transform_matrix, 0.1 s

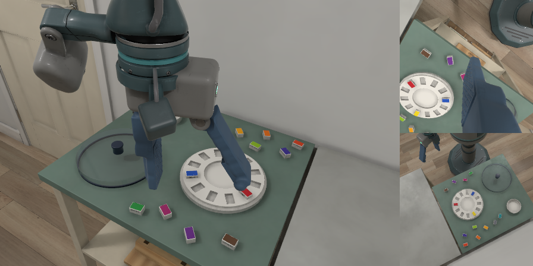R 152 -423 1077, 0 0 -100, 0 100 0, 90. Base. Camera -96 -497 1336, 79 9 -60, 14 -99 4
matrix: -1.000 0.000 -0.002 0.152 0.000 1.000 0.001 -0.423 0.002 0.001 -1.000 1.077; gripper: 0.090
base: 0.000 0.000 0.000

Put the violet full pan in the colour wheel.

matrix: -1.000 0.026 0.008 0.157 0.026 0.999 -0.023 -0.427 -0.009 -0.023 -1.000 1.068; gripper: 0.050
